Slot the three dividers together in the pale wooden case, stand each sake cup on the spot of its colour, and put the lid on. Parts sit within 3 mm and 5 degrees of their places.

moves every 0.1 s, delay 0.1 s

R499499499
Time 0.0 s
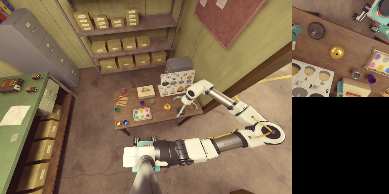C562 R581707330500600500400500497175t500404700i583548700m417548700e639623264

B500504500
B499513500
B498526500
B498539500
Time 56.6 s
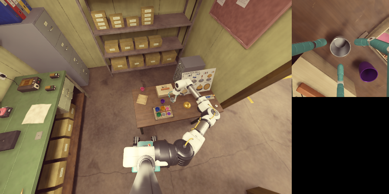C562 R584764383500600500410500457068t500460699i535520699m465520699e622681303

R498518499
R498521499t500505500i496498500m504498500
R499515500t500505500i496498500m504498500
R499507499t500505500i496497500m504498500
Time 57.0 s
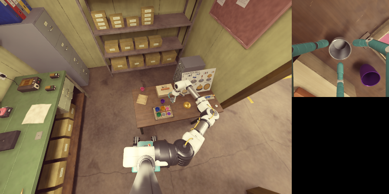C562 R583769383500600500410500457059t500465699i532519699m469518699e621683303

Rt500505500i496497500m504498500
Rt500505500i496497500m504498500
Rt500505500i496498500m504498500
R499499499t500499500i500501500m504497500
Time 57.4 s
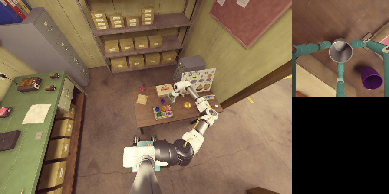C562 R583771383500600500410500457048t500471700i527515699m473516700e621684303

Rt500503499i495497499m505497499
Rt500508498i490493497m510494497
R499497499t500512497i485491496m514492496
R499490499
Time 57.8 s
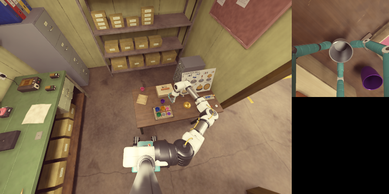C562 R583771383500600500410500457045t500472699i526515699m475515699e621684303

R499479499
R498464497
R496452494e508480498
R491446486
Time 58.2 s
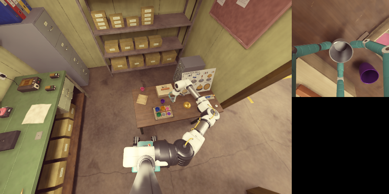C562 R583761382500600500410500457045t500473699i526515699m475515699e623680302

R485448477
R478462465
R471476456
R468489449
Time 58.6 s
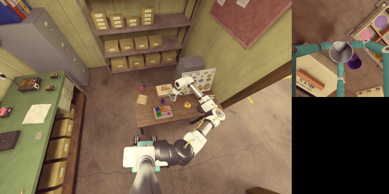C562 R578748374500600500410500457044t500473699i526515699m475515699e626675300

R466495447
R466498446
R466500447
R466504447
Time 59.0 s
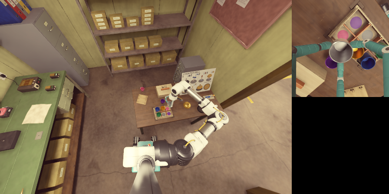C562 R565747355500600501410501457044t500473699i526515699m475515699e630675294

R468512450
R474524459
R481535470
R489536483i487491496m514493496e500510496
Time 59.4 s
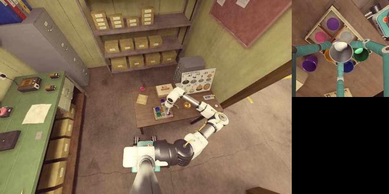C562 R557752341500600501410500457044t500473699i526515699m475515699e631677293

R494530491
R498517497
hold
R499501499
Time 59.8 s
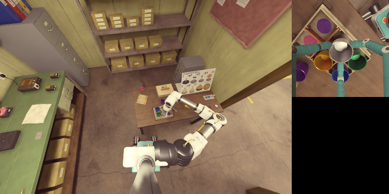C562 R555762338500600500410500457044t500473699i526515699m475515699e630681293

hold
hold
R499509500
R500519500
R500522500
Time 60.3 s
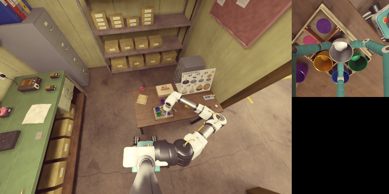C562 R555765338500600500410500457044t500473699i526515699m475515699e630682293

R499516499
R499508499
hold
hold
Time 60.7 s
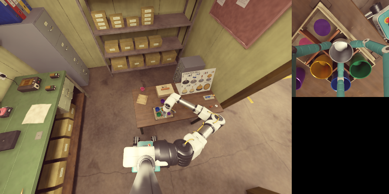C562 R555769338500600500410500457044t500473699i526514699m476515699e630684292

Rt500507498i489494497m509494497
R499499499t500502499i496498499m503498499
Rt500499500i501500500m499500500
R499498499t500499500i501500500m499501500
Rt500498500i502501500m499501500
R499496499t500498500i502501500m498501500
R499488500t500494500i505503500m495502500
R499479502500499500500t500490500i507505500m492504500
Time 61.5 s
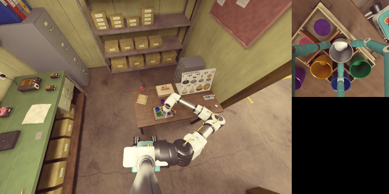C562 R555769338500600500410500457051t500469699i529516699m473517699e630683292

R498471514500498500500i505504500
R498469528500497500500t500495500
R497475544500497499500t500498501
R497483554500497499500
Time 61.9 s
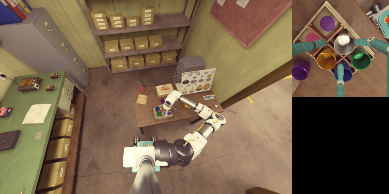C562 R555760345500600500411500455067t500460699i535520699m466520699e628681297

R497492559500496500500
R497498560500496500500
R498505558501496500500
R497510552
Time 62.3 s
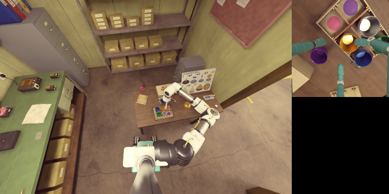C562 R554757365500600499413499451068t500459700i535520699m465520699e619682307

R498515538e481504517
R499516523501499499500
R500512510
hold
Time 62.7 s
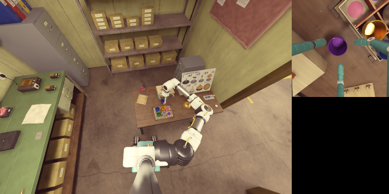C562 R554763377500600499414500449068t500459700i535520699m465520699e613684312

R499501499501500500500
hold
hold
hold
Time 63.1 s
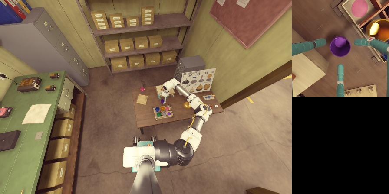C562 R554764378500600500414500449068t500459700i535520699m465520699e613684312

B501501500
R500499496 B503502500
R502499493 B506503500
R503499489 B509503500
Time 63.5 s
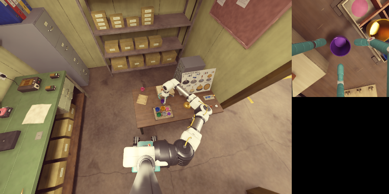C562 R554764378500600500414500449068t500459700i535520699m465520699e613684312

R504498487 B511504500
R504498485 B512505500
R505498484 B512505500
R504499484 B512504500
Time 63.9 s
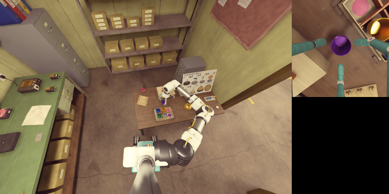C562 R556764373500600500414500449068t500459700i535520699m465520699e616684309

R505499486 B511504500
R504499489 B508503500
R502499492 B505502500
R501498494
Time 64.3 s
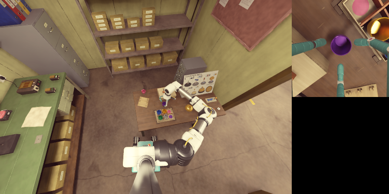C562 R558764369500600500414500449068t500459700i535520699m465520699e620683305

hold
hold
hold
hold
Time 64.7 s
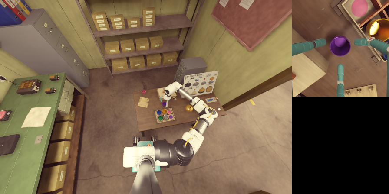C562 R558764368500600500414500449068t500459700i535520699m465520699e620683305

R499510499t500503500i498499501m502499501
R500519499t500505500i496497501m504498501
R500522499t500505500i496497500m504497500
R500515500t500505500i495497500m505497500
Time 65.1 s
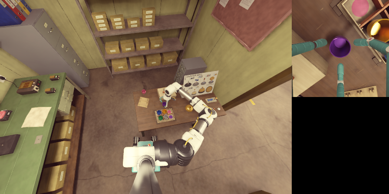C562 R558768368500600500414500449061t500463700i532519700m468519700e619685305

R499508499t500505500i495497500m505497500
Rt500505500i495497500
Rt500505500i495497500m505497500
Rt500506500i495497500m505497500
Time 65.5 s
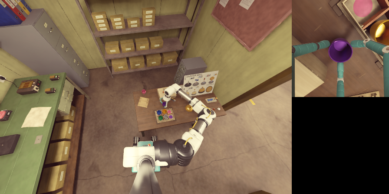C562 R558771368500600500414500449049t500469700i527515700m473515700e619686305

Rt500501500i499499500m501499500
Rt500505498i493496498m506496498
Rt500509497i488493496m512493496
R500497499t500512497i485491495m515491495
R499489499
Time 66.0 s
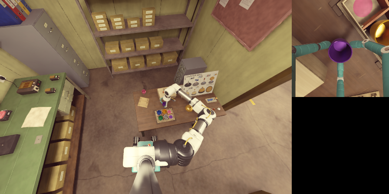C562 R558771368500600500414500449045t500471699i525514700m475514699e619686305

R500479498m514492496
R501464494
R504454488
R509453476
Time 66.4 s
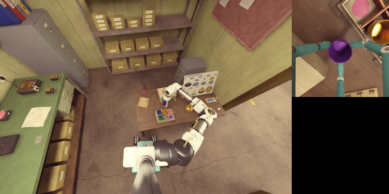C562 R559766368500600500414500449045t500471699i525514699m475514699e620684304

R515459463
R520471452
R523483446
R524495443
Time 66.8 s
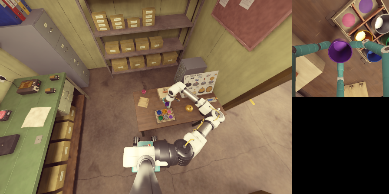C562 R564751357500600501414501449045t500471699i525514699m475514699e629677297

R523505443
R521516449
R517526457
R511529472
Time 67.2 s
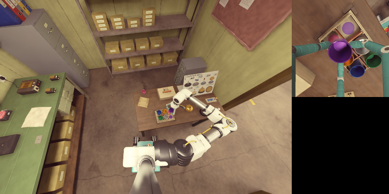C562 R572752339500600501414501449045t500471699i525514699m475514699e638673281

R505526484
R501516494
hold
hold
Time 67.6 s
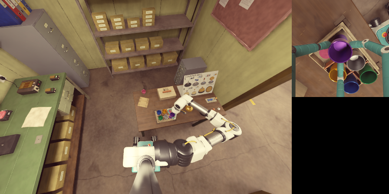C562 R575762332500600500414500449045t500471699i525514699m475514699e640673275

R499499499
hold
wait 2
R499509498
R499519498
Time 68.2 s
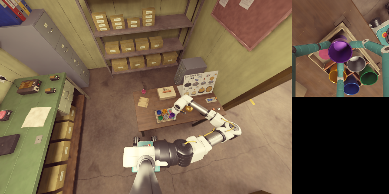C562 R575763332500600500414500449045t500471699i525514699m475514699e640673275

R499522498
R498516498i485493496
R498508499
hold
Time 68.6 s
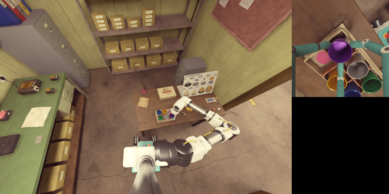C562 R575769331500600500414500449044t500471699i525514699m475514699e640676275

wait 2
R499499499t500505499i493496498m507496498
Rt500499500i500500501m500500501
R499498499i501500500m499500500
Rt500499500i501501500m499501500
R499498499t500498500i501501500m498501500
R499496499t500497500i502501500m498501500
R499487499t500492500i507504500m493504500
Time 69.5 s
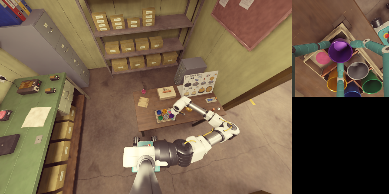C562 R575769331500600500414500449050t500468699i527516700m473516700e640675275

R496477502t500492500i508505500m492504500
R487469511e498492511
R475466523500499500500e490500526
R464472535500498500500m499501500e480509541
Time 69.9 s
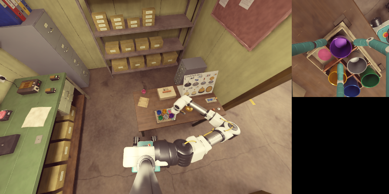C562 R573763333500600500414500449066t500460699i534520700m466520700e639674277

R457480543500497500500e472516549
R453489546500497500500e466516553
R452494547500497500500
R452497547501497500500
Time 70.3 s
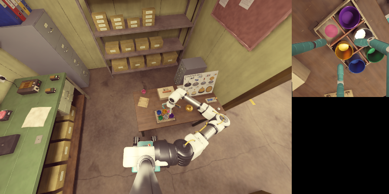C562 R558756348500600500416500447068t500460699i535520700m465520700e627680298

R452498547501496500500
R452499547501496500500
R452499547
R452499547501497500500
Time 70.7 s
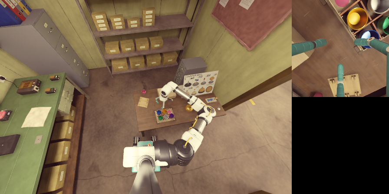C562 R544755363500600500418500443068t500460699i535520700m465520700e615683310

R452498547501497500500
R452498547501496500500
R452499547
R452499547501497500500
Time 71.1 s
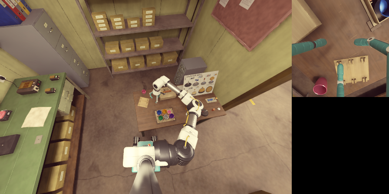C562 R528755379500600499420499440068t500460699i535520700m465520700e597684324

R452499547501497500500
R452499547502496500500
R453502546
R455507545502498500500
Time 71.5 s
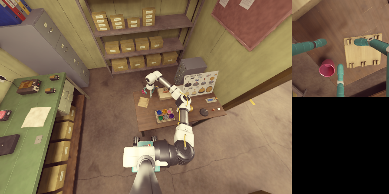C562 R510756398500600499423499437068t500460699i535520700m465520700e569681335

R459513541501498500500
R469518530
R480520517
R492515507
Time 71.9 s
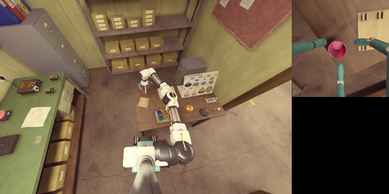C562 R498761411500600499424499435068t500460699i535520700m465520700e544678336

R498507502
hold
hold
hold
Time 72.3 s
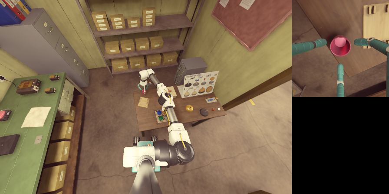C562 R497764413500600500424500435068t500460699i535520700m465520700e542678336

hold
hold
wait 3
R500509497t500505501i495497500m504497500
R500519497
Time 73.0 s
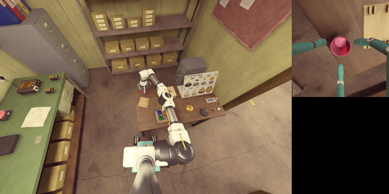C562 R497764413500600500424500435068t500460699i535520700m465520700e542678336

R500522497t500505500m505497500
R499515498t500506500i495497500m505498500
R499507499t500506500i495497500m505498500
Rt500505500i495497500m505497500
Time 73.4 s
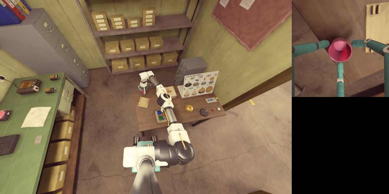C562 R497771413500600500424500435052t500468700i528517700m471517700e540681335

Rt500506500i495497500m505497500
Rt500501500i499499500m501499500
Rt500505498i493496498m506496498
Rt500509497i488493496m512493496
Rt500512496i485491495m515491495
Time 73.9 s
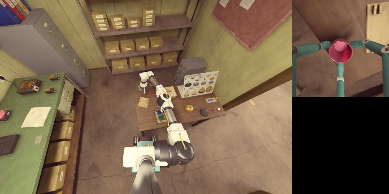C562 R497771413500600500424500435046t500471699i526515700m474515700e539681335

R500497497t500512497
R500489497m514492496
R500478497t500511498
R502462497501497500500
